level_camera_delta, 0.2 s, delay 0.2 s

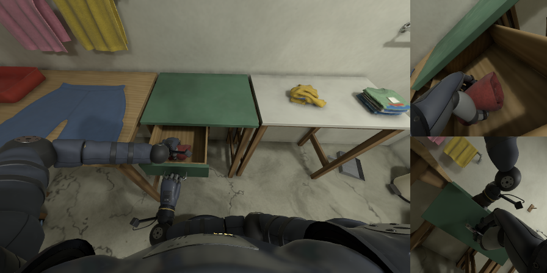R -148 633 226, 4 71 71, 2 -71 71, 0, tips 16 42 123, 22 51 124, 5 48 125, -12 52 121, -26 55 108. L -146 644 368, 0 100 5, -5 5 -100, 53, tips 15 -13 124, 21 -81 126, 4 -81 125, -13 -82 122, -28 -84 109. Base. Head -3 54. Camera 1343, 0 81 59, 100 0 0

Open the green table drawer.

R497496496500500502500t505536480i497481490m500494497r501490494l502497499 L500482502500500500520t500510500i500490500m500490500r500490500l500494499 E501499
